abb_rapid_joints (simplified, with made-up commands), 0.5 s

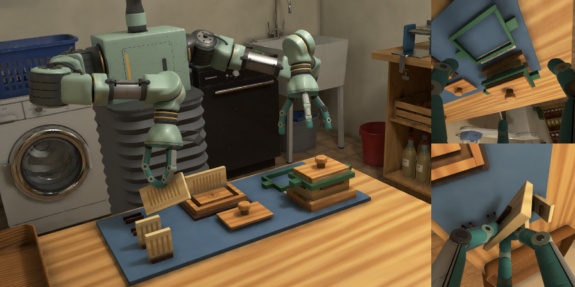R joints 95 25 -101 110 -147 119 -89, 508 -139 130, 28 -29 -91, 64 -65 41, 6, tips 0 -15 147, 5 7 144, -6 7 143. L joints 51 57 -31 117 -149 121 93, 498 316 176, 37 -17 -91, 4 98 -17, 140, tips 0 78 147, 67 -39 147, -68 -39 147. Torso joints 346. Base. Camera 1539 -467 622, -85 40 -35, 45 89 -8
T_ROB_R: MoveAbsJ [94.9,24.5,-100.7,110.2,-147.0,118.8,-89.1], v10, fine, tool0;
T_ROB_R: g_MoveTo 5.9;
T_ROB_R: Set_thumb [0.0,-15.2,147.3];
T_ROB_R: Set_index [4.7,7.1,143.6];
T_ROB_R: Set_middle [-5.9,7.0,143.5];
T_ROB_L: MoveAbsJ [51.5,57.0,-31.4,117.2,-148.7,121.1,92.8], v10, fine, tool0;
T_ROB_L: g_MoveTo 139.8;
T_ROB_L: Set_thumb [0.0,77.8,146.6];
T_ROB_L: Set_index [67.3,-38.7,146.5];
T_ROB_L: Set_middle [-67.7,-39.2,146.8];
Set_torso [345.6];
Set_base [0.0,0.0,0.0];

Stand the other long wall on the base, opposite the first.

T_ROB_R: MoveAbsJ [87.4,28.1,-88.9,117.5,-151.2,110.8,-33.6], v150, fine, tool0;
T_ROB_R: g_MoveTo 5.7;
T_ROB_R: Set_thumb [0.0,6.8,134.8];
T_ROB_R: Set_index [-11.3,-6.9,130.5];
T_ROB_R: Set_middle [10.6,-6.0,130.5];
T_ROB_L: MoveAbsJ [51.2,56.9,-31.4,117.2,-148.7,120.9,92.9], v10, fine, tool0;
T_ROB_L: g_MoveTo 139.7;
T_ROB_L: Set_thumb [0.0,77.5,146.2];
T_ROB_L: Set_index [67.1,-38.6,146.1];
T_ROB_L: Set_middle [-67.1,-39.2,146.1];
Set_torso [347.0];
Set_base [0.2,0.0,0.0];
